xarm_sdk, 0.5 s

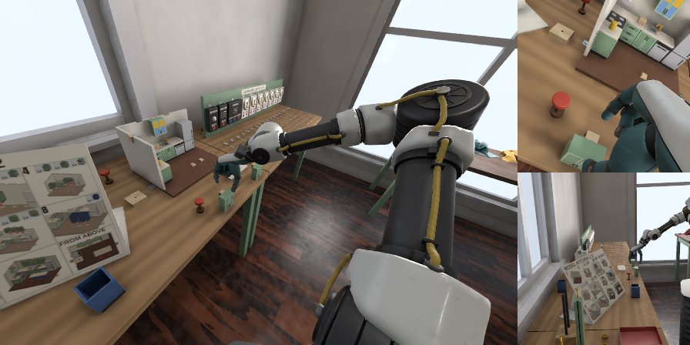R 500 -331 108, -6 20 -98, 97 24 -1, 34, tips 15 13 124, 15 81 125, 7 44 74, -10 40 66, -21 40 59. Base. Head -45 30. Camera 145 -69 503, 51 -61 -60, -70 -71 13
arm.set_servo_cartesian([500.2, -330.5, 108.4, -179.6, -11.8, 103.8])
arm.set_gripper_position(302)
arm.move_thumb(14.8, 13.2, 124.5)
arm.move_index(15.4, 81.0, 125.3)
arm.move_middle(6.6, 43.6, 74.1)
arm.move_ring(-9.8, 40.1, 65.9)
arm.move_little(-21.2, 39.5, 59.2)
base.move(0.0, 0.0, 0.0)
head.move(-45.1, 30.0)

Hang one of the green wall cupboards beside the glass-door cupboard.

arm.set_servo_cartesian([499.9, -331.6, 73.3, -179.6, -11.8, 103.8])
arm.set_gripper_position(305)
arm.move_thumb(14.9, 12.9, 124.5)
arm.move_index(15.4, 81.2, 125.3)
arm.move_middle(6.6, 43.6, 74.2)
arm.move_ring(-9.8, 40.0, 65.8)
arm.move_little(-21.0, 39.6, 59.1)
base.move(0.1, 0.0, 0.0)
